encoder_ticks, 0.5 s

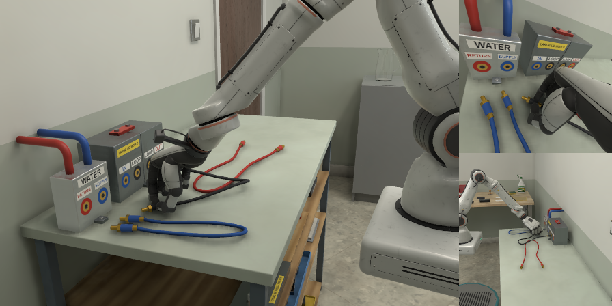R joints -23 23 117 -83 24 121, 655 193 -1, 14 23 -96, 87 -50 1, 0, tips 25 52 153, 26 80 155, 9 61 98, -14 57 88, -30 56 80. Torso joints 490. Base. Camera 82 892 442, 45 -83 -32, -88 -47 -2
1790,2305,3379,1106,2325,3426,0,25,52,153,26,80,155,9,61,98,-14,57,88,-30,56,80,490,0,0,2048

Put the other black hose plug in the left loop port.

1787,2288,3372,1164,2352,3368,0,29,80,137,32,53,138,9,62,90,-14,59,81,-30,59,73,490,0,0,2048
